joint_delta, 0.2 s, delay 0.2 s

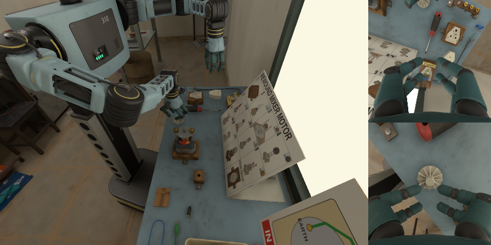R joints 66 0 -106 91 -115 76 -71, 313 82 41, 0 0 -100, 98 -21 0, 25, tips 19 -21 110, 19 21 109, -19 21 109, -19 -21 109. L joints 84 56 -81 107 88 -94 -6, 463 230 250, 0 -1 -100, -55 84 0, 24, tips 19 20 131, 19 -20 131, -19 -20 131, -19 21 131. Torso joints 778. Base. Camera 611 -478 619, -29 65 -70, 94 34 -7

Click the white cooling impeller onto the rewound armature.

R487496492483491488504499t500500500i500500500m500499500r500500500 L500500500500500500500499t500500500i500500500m500500500r500500500 B500500500
